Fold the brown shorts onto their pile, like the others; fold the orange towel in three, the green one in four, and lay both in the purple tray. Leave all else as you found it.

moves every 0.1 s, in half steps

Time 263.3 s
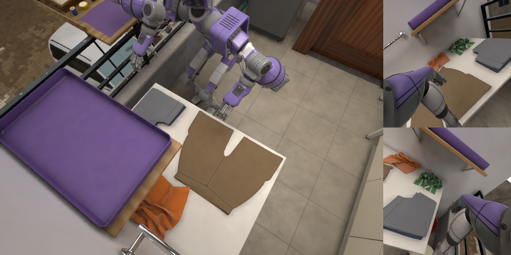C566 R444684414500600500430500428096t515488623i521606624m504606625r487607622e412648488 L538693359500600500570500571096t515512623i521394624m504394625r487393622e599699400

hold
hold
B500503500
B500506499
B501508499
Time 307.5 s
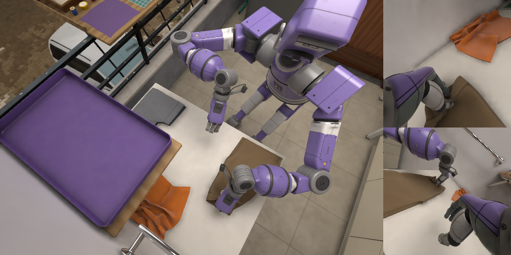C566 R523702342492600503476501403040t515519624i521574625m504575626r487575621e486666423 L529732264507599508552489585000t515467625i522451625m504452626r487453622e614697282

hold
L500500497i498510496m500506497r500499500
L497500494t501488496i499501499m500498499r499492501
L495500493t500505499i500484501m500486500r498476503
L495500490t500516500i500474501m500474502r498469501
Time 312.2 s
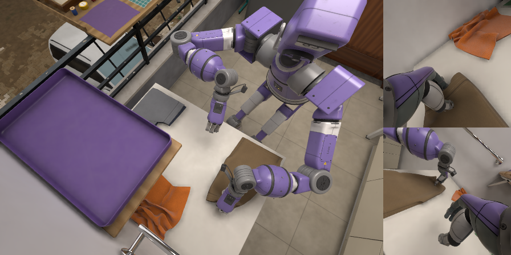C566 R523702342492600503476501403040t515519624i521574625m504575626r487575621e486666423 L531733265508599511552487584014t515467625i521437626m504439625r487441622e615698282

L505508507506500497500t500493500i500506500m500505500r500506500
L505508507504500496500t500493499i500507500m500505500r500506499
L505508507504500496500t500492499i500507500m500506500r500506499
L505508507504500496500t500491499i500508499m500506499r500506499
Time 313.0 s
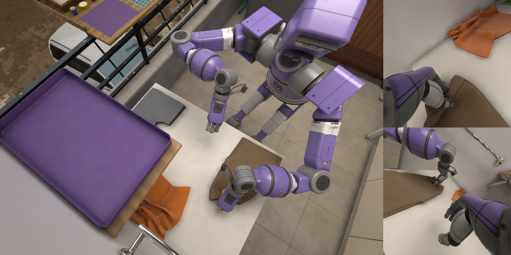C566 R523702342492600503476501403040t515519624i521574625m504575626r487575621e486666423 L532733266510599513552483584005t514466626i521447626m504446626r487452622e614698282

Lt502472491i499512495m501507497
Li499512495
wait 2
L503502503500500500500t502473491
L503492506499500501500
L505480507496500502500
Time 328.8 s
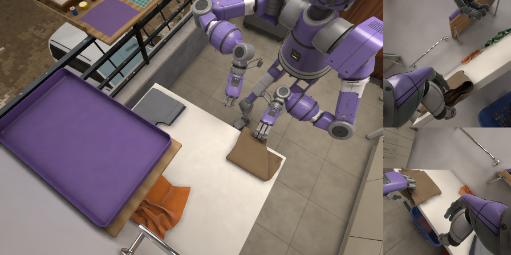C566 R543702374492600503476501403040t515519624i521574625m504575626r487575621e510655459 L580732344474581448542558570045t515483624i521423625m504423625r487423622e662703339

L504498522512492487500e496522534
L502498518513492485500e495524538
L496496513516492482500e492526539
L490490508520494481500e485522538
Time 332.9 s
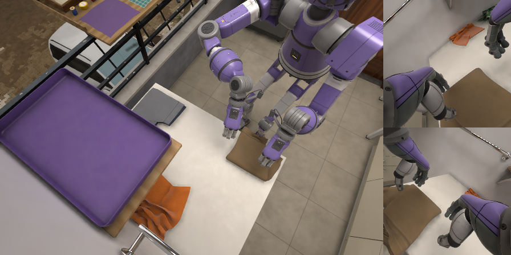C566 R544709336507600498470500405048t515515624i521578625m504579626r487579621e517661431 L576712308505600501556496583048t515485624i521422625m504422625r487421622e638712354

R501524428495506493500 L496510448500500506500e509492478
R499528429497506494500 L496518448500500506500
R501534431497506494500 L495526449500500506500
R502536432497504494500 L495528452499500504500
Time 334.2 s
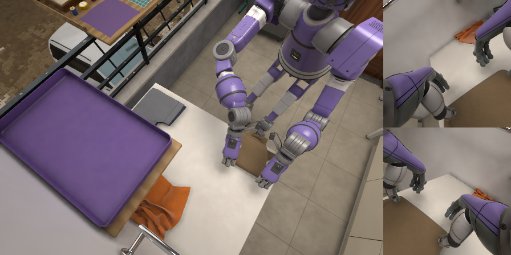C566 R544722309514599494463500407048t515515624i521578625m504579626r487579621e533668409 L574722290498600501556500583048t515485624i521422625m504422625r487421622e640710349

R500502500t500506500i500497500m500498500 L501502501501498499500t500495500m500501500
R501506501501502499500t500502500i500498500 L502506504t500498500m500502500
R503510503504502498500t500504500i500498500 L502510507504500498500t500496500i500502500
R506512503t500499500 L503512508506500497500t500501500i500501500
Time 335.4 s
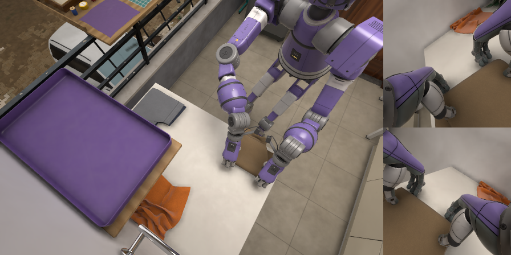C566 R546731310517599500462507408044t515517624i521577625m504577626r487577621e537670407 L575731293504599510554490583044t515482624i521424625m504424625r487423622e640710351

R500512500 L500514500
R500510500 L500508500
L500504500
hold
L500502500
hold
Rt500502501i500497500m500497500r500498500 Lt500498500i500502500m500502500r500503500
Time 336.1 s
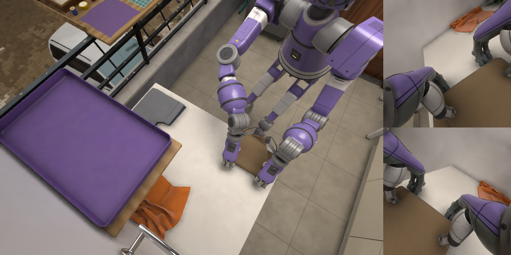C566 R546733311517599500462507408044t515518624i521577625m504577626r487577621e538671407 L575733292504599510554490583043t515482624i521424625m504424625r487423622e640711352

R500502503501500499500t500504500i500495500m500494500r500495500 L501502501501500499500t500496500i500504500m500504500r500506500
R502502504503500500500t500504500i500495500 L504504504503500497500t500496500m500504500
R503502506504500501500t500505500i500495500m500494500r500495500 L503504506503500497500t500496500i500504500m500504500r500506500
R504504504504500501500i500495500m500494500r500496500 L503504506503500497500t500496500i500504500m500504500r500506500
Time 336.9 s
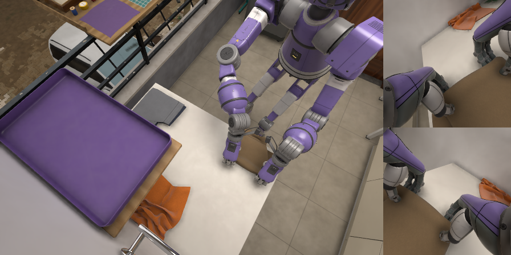C566 R547733312517598505462512408025t515526625i521567626m504564626r487567621e538670406 L576733294507599514554485583029t515476624i521432625m504432625r487436622e640710351

R503504506504502498500t500505500i500493500m500494500r500496500 L504504504504500498500t500496500i500504500m500504500r500507499
R502504504504502498500t500505500i500493500m500494500r500496500 L504504504504500498500i500505500m500505500r500507499
R500504506504502498500t500506500i500492499m500493499r500496500 L504504504504500496500t500495500i500505500m500505500r500507499
R500504506504500498500t500507499i500491499m500493499r500496500 L504504504504500496500i500505500m500505500r501506500
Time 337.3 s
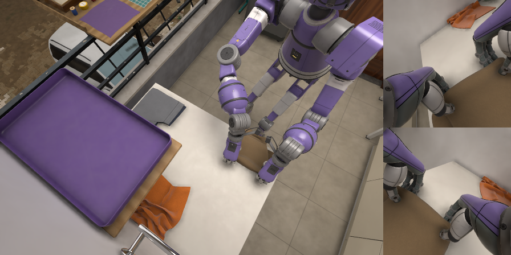C566 R547733313519598507461514409018t515527625i521561627m504559626r487562621e538670406 L577733295508598516554482582024t515475625i521435626m504437625r487442622e639710351

R500504506504500498500t500503499i500491499m500492499r500496500 L504504504t500499500i500506500m500505500r501506500
R500504506506502500500i500491499r500496500 L504504504504500498500i500507500m500506500r500506500
R500504506506502500500i500496499m500492499r500496500 L504506504506500497500i500507499m500506499r500507499
R500504506504500498500m500492498r500496500 L504506504i500508499m500506499r500507499
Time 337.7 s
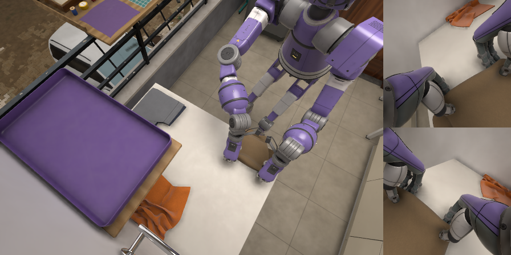C566 R548733314520597511461518410015t516525625i522556627m504554627r487557621e538670405 L577733296510598519553479582022t515478625i522440626m504442626r487448622e639710350

Rt499506499i499495499m500497499r500494500 L503504503i499508499m500506499
Rt500515497i499490497m501496497r500491500 Lm500505500
Rt501523494i499485495m501494496 Li499508499m500505500
Rt501528491i499484493m501491495 Li500508499m500506500
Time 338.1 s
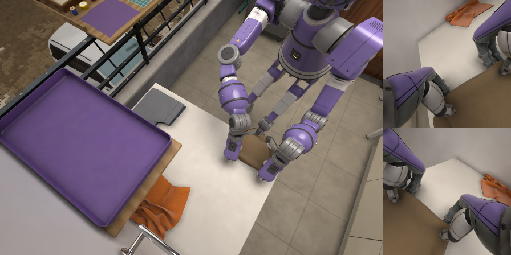C566 R548733315520597511461519410007t516529625i521552626m504551625r487549622e538670405 L577733296510598520553478582019t515480625i521445626m504447626r487453622e639710350

Li500508498m500506499
Rt501523492 Lt500487498i500506498m500503498
Lt501478496i499509497m500504498
Rt501524492i497487495 Lt502470492i499511495m501505497
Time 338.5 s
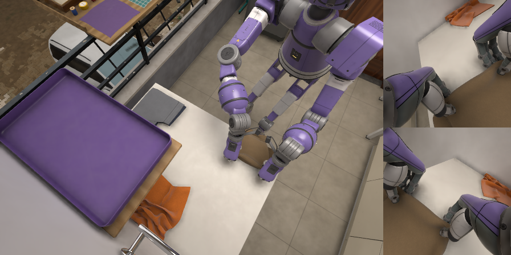C566 R548733315520597511461519410005t517531625i523550625m505550625r487548622e538670405 L578733296510598520553478582013t515479625i521451625m504451625r487453622e639710350

Rm500493497 Lt502469491i498512495m501506497
Ri496487495 Lt502470491i498513494
Rm500492497
Rt500525491i496486494 Lm500506497
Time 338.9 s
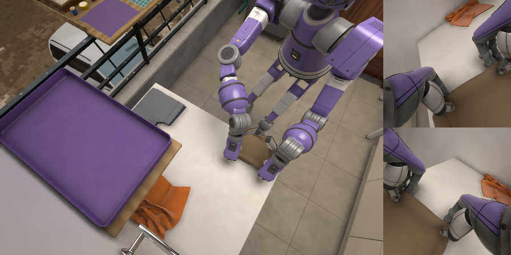C566 R548733315520597511461519410004t517531625i522550626m504550625r487548622e538670405 L577733297510597520553478582008t515475625i518451625m505452624r487453622e639710350

hold
R497500500i500485494 L503502497
R497494503m501492496 L504496498t502471491m500505498
R497482503499502501500 L504484498496498502500
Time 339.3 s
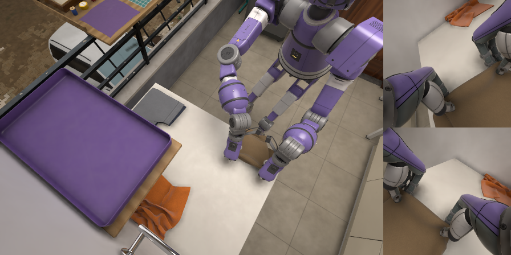C566 R548732315520597511461519410003t516531625i518549625m504549625r487547622e538670406 L578732297510597520553477582007t515474625i517452625m504452624r487453622e638710350

R499472504497502503500t501526491 L504472501494498503500
R500462506494500503500 L506462503493500505500m501506497
R499456507494500503500 L506456505493500505500i502514494
R500452508494500503500e474478514 L506452505492500503500
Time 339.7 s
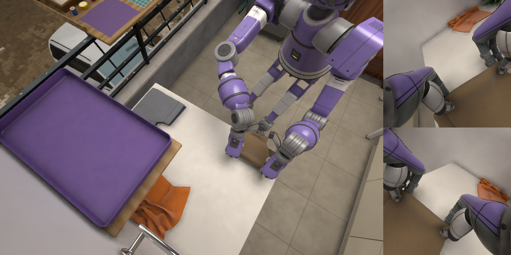C566 R549726316519598509461516409003t517531625i519549625m504549625r487547622e534668408 L578726298508598517554482582007t515473625i517451625m505452625r487453622e639710350

R502454510494500503500 L507452507493500502500
R506454511493500502500 L508454510494500503500
R506456511493500502500 L508456510495500506500t501472491m499508496
R508456512493500502500 L508456512493500505500
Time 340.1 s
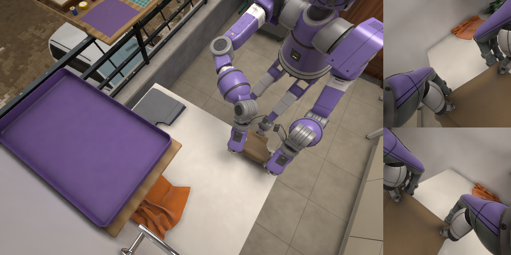C566 R550715318517599503460510409003t517531625i519549625m504549625r487547622e529664411 L580715299505599511554488583007t517473625i525452625m505451625r487453622e639709349

R508458515494500503500 L509456514494500503500
R506460514494500503500 L509460514494500503500t501471491m502508497
R508464512494500503500 L508466512494500503500
R506474511496500502500 L508474510
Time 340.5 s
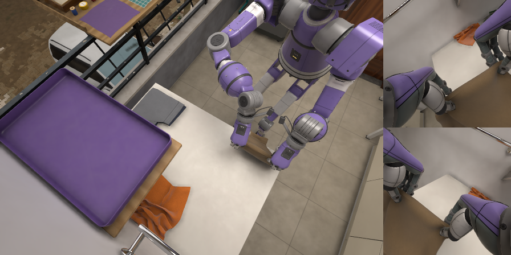C566 R551707321514599499460505409003t517531625i519549625m504549625r487547622e526662414 L581707302502600507554493584006t517473625i525452625m504451626r487453622e639709348

R503482508497500500500 L505480507499500501500
R502490504 L503490503499500501500
hold
hold
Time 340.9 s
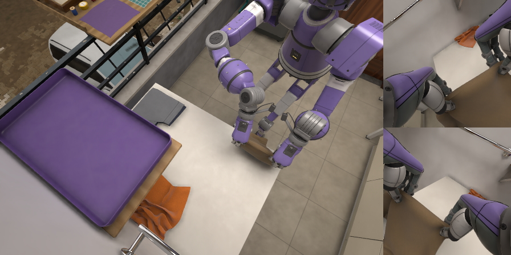C566 R552704322514599498460504409003t517531625i519549625m504549625r487547622e525661415 L582705303501600505554495584006t517473625i525452625m505451626r487453622e639709347

hold
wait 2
R501492501 L503492503
R502484504499500501500e494486503 L505484507500502500500
R503474508499502501500 L506474508499502501500
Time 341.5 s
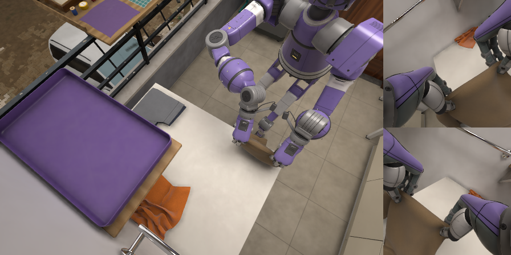C566 R552702322513599497460503409003t517531625i519549625m504549625r487547622e525660415 L582702304501600505555495584006t517473625i525452625m505451626r487453622e638708347

R503466511497502500500 L506466511497502503500e525480461
R506458514497504500500 L508456515497504503500e563456422
R509454519497504503500 L509454517499504501500m500509495e571440413
R510450522496504502500 L508452518499504501500e557434422
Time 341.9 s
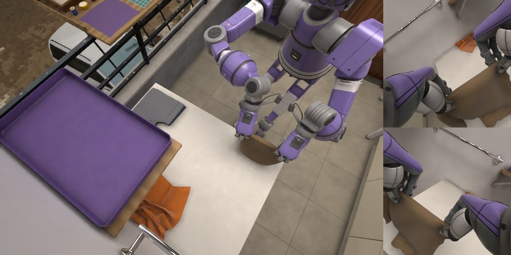C566 R554693325512599494457500410003t517531625i519549625m504549625r487547622e523656417 L584693307500600503556498583006t517473625i525452625m505451626r487453622e647700334

R508456526496504502500 L504456520497506503500e539442439
R509462529496508502500 L501460517497510503500e527452455
R507464531499514501500 L498464514497514503500e519458464
R504470531499520501500 L494470513499520501500e516462471
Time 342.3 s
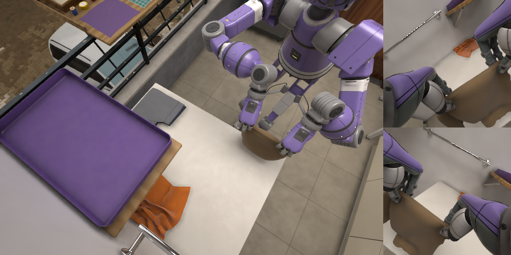C566 R555685331511599491450497413003t517531625i519549625m504549625r487547622e521653419 L584685310498600500563501578006t518473625i525452625m504451626r487453622e654690324

R503474532499522501500 L489474515500524503500e516464474
R500478535499524501500 L484476518500524503500e513466477
R499480540499524501500 L478478521500524503500e507466477
R496480543497524503500 L473480521497524503500e502466477
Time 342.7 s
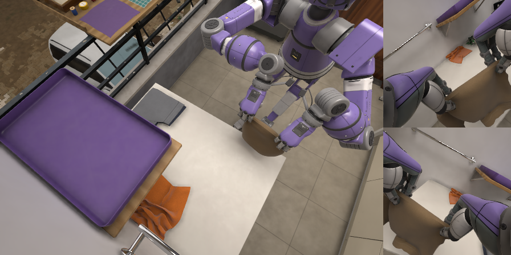C566 R555681339507599487436495423003t516531625i519549625m504549625r487547622e519650420 L580681314497600500575503566006t518473625i525452625m504451626r487453622e656682319

R495482544499524501500 L470482524497526503500e498468479
R495486541499522501500 L471484523500524503500e498470482
R496488537499518501500 L474488520500520503500e498472485
R497492530499514501500e495488509 L478494515500514503500e494484492
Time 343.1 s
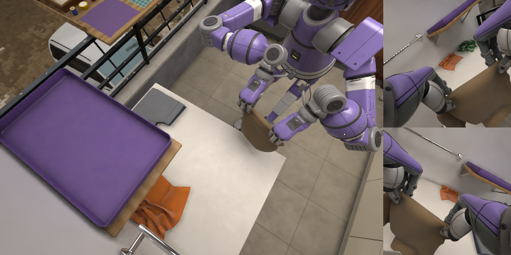C566 R554678347504599485425493434003t516531625i519549625m504549625r487547622e518649423 L574678318495600499584505553006t518473625i525452625m504451626r487453622e655676315

R497496521500510500500e495482506 L485496511499510501500
R498498511 L490496505500506500500
R499500504501502501500
hold
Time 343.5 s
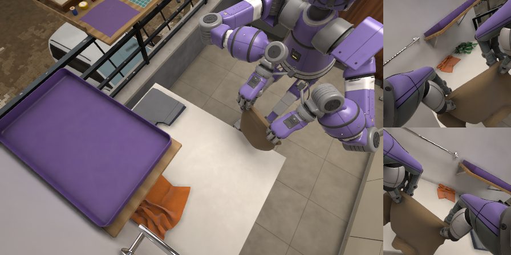C566 R554677349503599485423492437003t516531625i519549625m504549625r487547622e517647423 L572677319495600499586505550006t518472625i525452625m504451626r487453622e653675314

hold
hold
L500500500
hold
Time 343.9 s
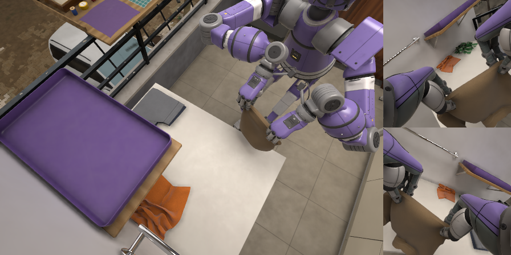C566 R554677349503599485423492437003t516531625i519549625m504549625r487547622e517647423 L572677319495600499586505551006t518472625i525452625m504451626r487453622e653675314

hold
hold
hold
hold
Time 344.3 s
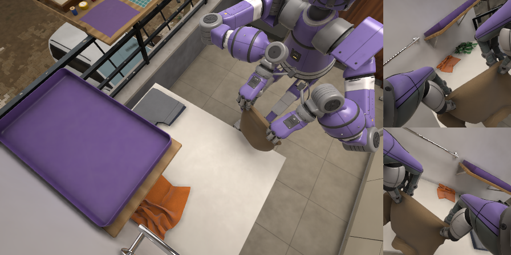C566 R554677349503599485423492437003t516531625i519549625m504549625r487547622e517647423 L572677319495600499586505551006t518473625i525452625m504451626r487453622e653675314

hold
hold
hold
B504498494
B513492482
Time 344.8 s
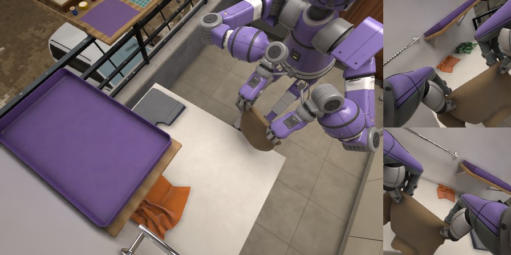C566 R553677350503599485423492437003t516531625i519549625m504549625r487547622e517647424 L572677320495600499586505550006t518473625i525452625m504451626r487453622e652675314

B525483466
B536475450
R490502502500500497500 B543470438
B548465430
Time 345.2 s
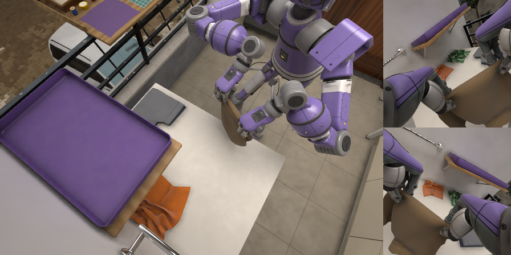C566 R527677360501599485415493448003t516531625i519549625m504549625r487547622e501647438 L541677327495600500592505538006t518472625i525452625m504451626r487453622e620676311

R499500501 B550464428
B549465429
B543469437
B537473446
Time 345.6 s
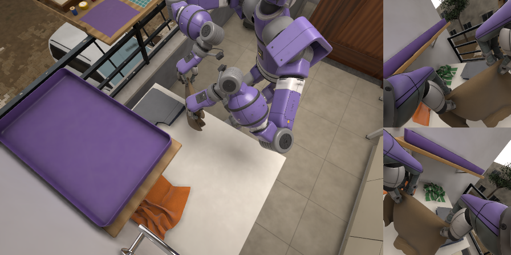C566 R488678382498599485406493466003t516531625i519549625m504549625r487547622e479647464 L496678348495600501598505518006t519472625i525452625m504451626r487453622e570675315

B527481461
B516489477
hold
hold
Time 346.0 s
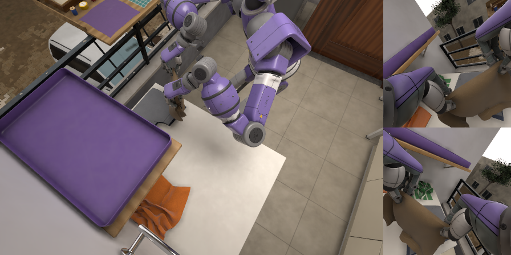C566 R475678393497599484404493474003t516531625i519549625m504549625r487547622e473647476 L479678358495600501599505511006t519472625i525452625m504451626r487453622e552675320

hold
hold
hold
hold
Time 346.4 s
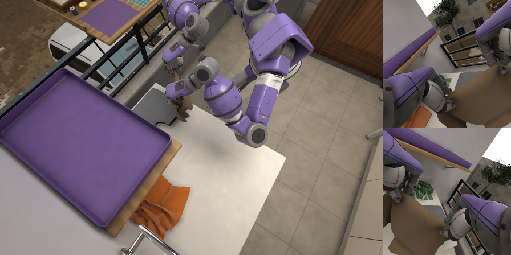C566 R477677393497599485404493474003t516531625i519549625m504549625r487547622e473647475 L481677358495600501599505511006t519472625i525452625m504451626r487453622e553675320

hold
hold
R500500500
hold
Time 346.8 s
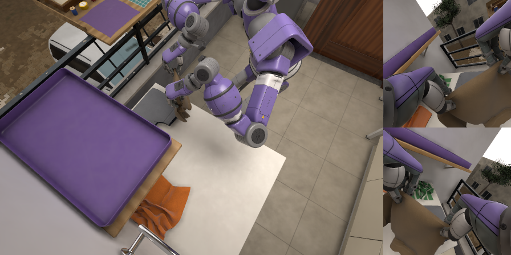C566 R476677393497599485404493474003t516531625i519549625m504549625r487547622e473647475 L481677358495600501599505511006t519472625i525452625m504451626r487453622e553675320

hold
hold
hold
hold
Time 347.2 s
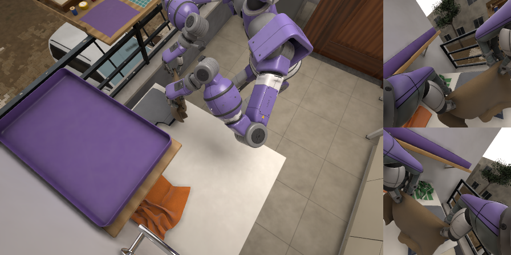C566 R476677392497599485404493474003t516531625i519549625m504549625r487547622e473647475 L481677358495600501599505511006t519472625i525452625m504451626r487453622e553675320

hold
hold
hold
hold
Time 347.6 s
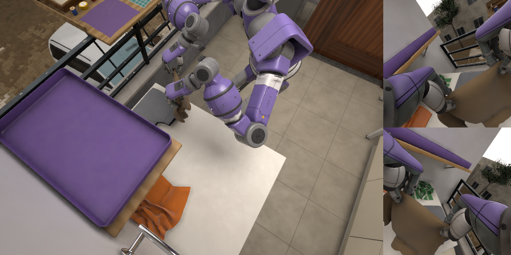C566 R476677392497599485404493474003t516531625i519549625m504549625r487547622e473647475 L481677358495600501599505511006t519472625i525452625m504451626r487453622e553675320

hold
hold
hold
hold
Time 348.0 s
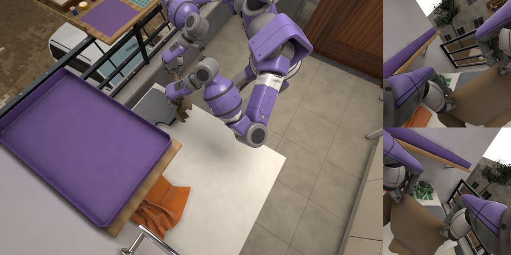C566 R476677392497599485404493474003t516531625i519549625m504549625r487547622e473647475 L481677358495600501599505511006t519472625i525452625m504451626r487453622e553675320

hold
hold
hold
hold
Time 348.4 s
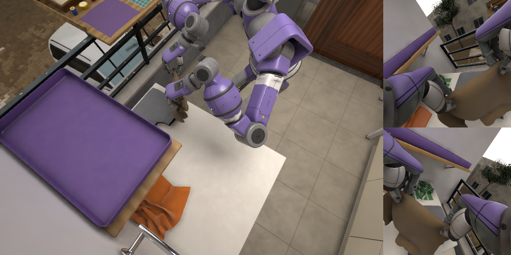C566 R476677392497599485404493474003t516531625i519549625m504549625r487547622e473647475 L481677358495600501599505511006t519472625i525452625m504451626r487453622e553675320

hold
hold
hold
hold
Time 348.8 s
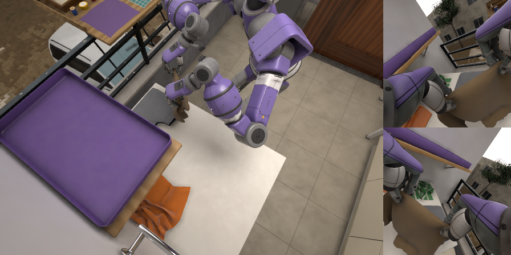C566 R476677392497599485404493474003t516531625i519549625m504549625r487547622e473647475 L481677358495600501599505511006t519472625i525452625m504451626r487453622e553675320

hold
hold
hold
hold
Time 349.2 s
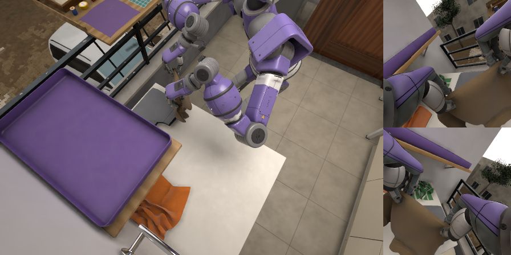C566 R476677392497599485404493474003t516531625i519549625m504549625r487547622e473647475 L481677358495600501599505511006t519472625i525452625m504451626r487453622e553675320

hold
hold
hold
hold
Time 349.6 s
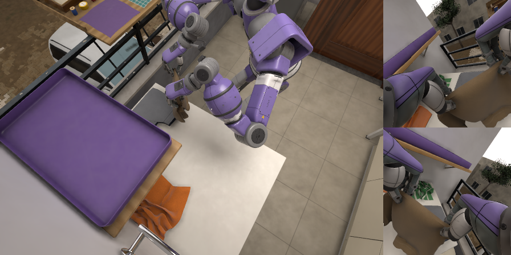C566 R476677392497599485404493474003t516531625i519549625m504549625r487547622e473647475 L481677358495600501599505511006t519472625i525452625m504451626r487453622e553675320

hold
hold
hold
hold
